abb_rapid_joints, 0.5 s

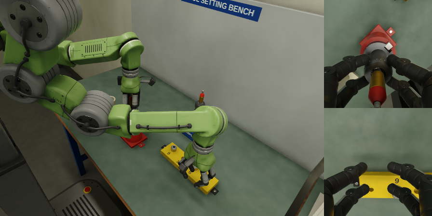R joints 50 -29 72 56 138 123 -3, 316 -481 104, 0 0 -100, 0 100 0, 28, tips 19 -22 147, 18 21 147, -18 22 146, -18 -21 147. L joints -52 -21 88 36 133 130 -132, 334 -132 185, 0 0 -100, -74 -68 0, 24, tips 19 20 146, 18 -20 146, -18 -20 146, -18 20 146. Torso joints 804. Base. Camera -67 -663 712, 58 53 -62, 70 -71 5
T_ROB_R: MoveAbsJ [50.5,-28.7,71.7,56.0,137.8,122.8,-2.8], vmax, fine, tool0;
T_ROB_R: g_MoveTo 27.8;
T_ROB_R: Set_thumb [18.8,-22.3,146.6];
T_ROB_R: Set_index [18.4,21.5,146.5];
T_ROB_R: Set_middle [-18.4,22.0,146.5];
T_ROB_R: Set_ring [-18.4,-21.4,146.5];
T_ROB_L: MoveAbsJ [-52.4,-20.6,87.9,36.2,132.7,130.4,-132.3], vmax, fine, tool0;
T_ROB_L: g_MoveTo 23.6;
T_ROB_L: Set_thumb [19.0,19.8,145.9];
T_ROB_L: Set_index [18.4,-19.8,146.1];
T_ROB_L: Set_middle [-18.4,-20.1,146.0];
T_ROB_L: Set_ring [-18.4,20.2,146.2];
Set_torso [803.9];
Set_base [0.0,0.0,0.0];

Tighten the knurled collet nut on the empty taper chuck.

T_ROB_R: g_MoveTo 28.4;
T_ROB_R: Set_thumb [18.8,-23.2,146.6];
T_ROB_R: Set_index [18.4,22.0,146.5];
T_ROB_R: Set_middle [-18.4,21.6,146.5];
T_ROB_R: Set_ring [-18.4,-21.5,145.9];
T_ROB_L: MoveAbsJ [-52.4,-18.3,79.0,46.5,128.3,136.7,-82.2], vmax, fine, tool0;
T_ROB_L: g_MoveTo 39.7;
T_ROB_L: Set_thumb [18.0,28.4,146.0];
T_ROB_L: Set_index [18.4,-26.8,146.2];
T_ROB_L: Set_middle [-18.4,-26.7,146.1];
T_ROB_L: Set_ring [-18.4,28.0,146.3];
Set_base [0.0,-0.1,0.0];
